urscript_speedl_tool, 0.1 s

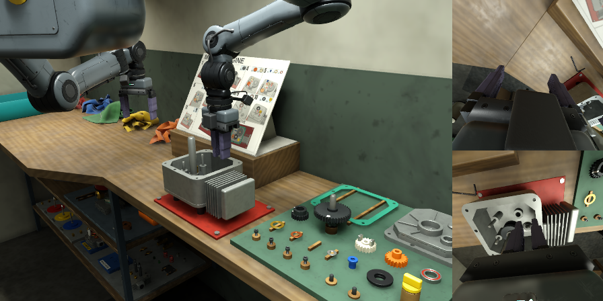R -26 365 987, 0 100 -1, 68 0 -73, 19. L -304 328 1286, 0 100 0, 94 0 -34, 94. Base. Camera 521, -1 34 94, 100 4 0

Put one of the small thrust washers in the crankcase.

speedl(in_tool([0.014, -0.222, -0.019, 0.00, 0.00, 0.00]), a=5) # right
rq_move(219) # right
speedl(in_tool([0.000, 0.000, 0.000, 0.00, 0.00, 0.00]), a=5) # left
rq_move(0) # left
set_base([0.000, 0.000, 0.00])
